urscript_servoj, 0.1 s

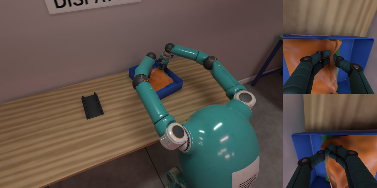R joints 117 39 -83 49 90 -74 -150, 734 -124 89, 34 3 -94, -93 -11 -34, 0, tips 0 -9 145, 12 4 146, -12 4 146. L joints 127 34 -100 57 -80 70 57, 694 54 86, 33 4 -94, 94 12 33, 0, tips 0 11 145, 12 -7 146, -12 -5 147. Torso joints 410. Base. Camera -220 561 977, 61 -33 -72, -46 -89 1
servoj([2.0403, 0.6751, -1.4401, 0.8501, 1.5732, -1.2879, -2.6233]) # right
rq_move(255) # right
set_thumb([0.000, -0.009, 0.145]) # right
set_index([0.012, 0.004, 0.146]) # right
set_middle([-0.012, 0.004, 0.146]) # right
servoj([2.2115, 0.5875, -1.7472, 0.9951, -1.4012, 1.2196, 0.9921]) # left
rq_move(255) # left
set_thumb([0.000, 0.011, 0.145]) # left
set_index([0.012, -0.007, 0.146]) # left
set_middle([-0.012, -0.005, 0.147]) # left
set_torso([0.410])
set_base([0.000, 0.000, 0.0000])

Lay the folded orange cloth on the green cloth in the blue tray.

servoj([2.0321, 0.6649, -1.4386, 0.8333, 1.5628, -1.2644, -2.6283]) # right
set_thumb([0.000, -0.001, 0.142]) # right
set_index([0.012, -0.003, 0.143]) # right
set_middle([-0.012, -0.002, 0.144]) # right
servoj([2.2053, 0.5801, -1.7523, 0.9819, -1.4159, 1.2046, 0.9907]) # left
set_thumb([0.000, 0.002, 0.142]) # left
set_index([0.012, 0.000, 0.144]) # left
set_middle([-0.012, 0.002, 0.144]) # left
set_base([0.000, 0.000, -0.0002])
